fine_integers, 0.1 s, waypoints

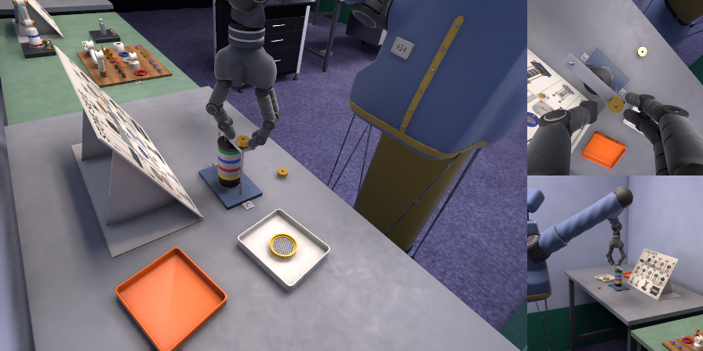R 680 -17 1004, -1 0 -100, -65 76 1, 30, tips 0 -27 177, 15 26 178, -15 25 178. Base. Camera 968 431 1347, -47 -60 -65, -82 56 8
68006,-1714,100357,10863,-29403,-62,3001,0,-2691,17664,1517,2579,17844,-1517,2542,17811,0,0,0

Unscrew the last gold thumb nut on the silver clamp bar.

67910,-1645,100357,1860,-31286,-103,3046,0,-2721,17655,1517,2679,17836,-1517,2552,17806,-2,-13,1
